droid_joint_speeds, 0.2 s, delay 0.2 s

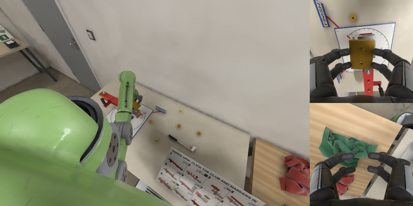R joints 72 -2 70 34 135 127 -46, 226 -644 196, 0 0 -100, -31 95 0, 28, tips 18 -22 130, 18 22 130, -18 22 130, -18 -22 130. L joints 32 -15 76 45 50 -134 10, 445 420 203, 1 -1 -100, -99 13 -1, 47, tips 19 32 135, 18 -31 133, -18 -31 133, -18 32 134. Torso joints 831. Base. Camera 96 38 870, 52 31 -79, 51 -86 0

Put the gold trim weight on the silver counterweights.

[0.00, -0.01, 0.01, 0.00, 0.00, 0.00, -0.01, 0.77, 0.000, 0.000, 0.000, 0.000, 0.000, 0.000, 0.000, 0.000, 0.000, 0.000, 0.000, 0.000, 0.02, -0.03, -0.01, 0.04, -0.03, 0.04, -0.03, 0.74, 0.000, 0.000, 0.000, 0.000, 0.000, 0.000, 0.000, 0.000, 0.000, 0.000, 0.000, 0.000, 0.000, 0.000, 0.000, 0.00]
